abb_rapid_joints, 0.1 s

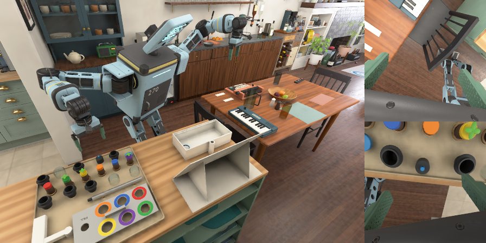R joints 93 132 -77 132 98 -84 5, 156 -547 147, 0 0 -100, -8 -100 0, 109. L joints 3 129 31 87 127 -100 16, 425 440 389, 0 0 -100, 0 -100 0, 110. Torso joints 464. Base. Camera 899 -830 756, -47 66 -58, 81 59 1
T_ROB_R: MoveAbsJ [93.2,132.4,-77.2,131.7,98.4,-83.5,4.7], vmax, fine, tool0;
T_ROB_R: g_MoveTo 109.2;
T_ROB_L: MoveAbsJ [2.7,128.9,30.7,86.7,127.2,-99.8,16.3], vmax, fine, tool0;
T_ROB_L: g_MoveTo 110.0;
Set_torso [463.7];
Set_base [0.0,0.0,0.0];

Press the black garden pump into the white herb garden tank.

T_ROB_R: MoveAbsJ [92.1,130.8,-84.3,132.6,93.1,-77.1,6.6], vmax, fine, tool0;
T_ROB_R: g_MoveTo 69.2;
Set_base [-0.1,-0.2,0.0];
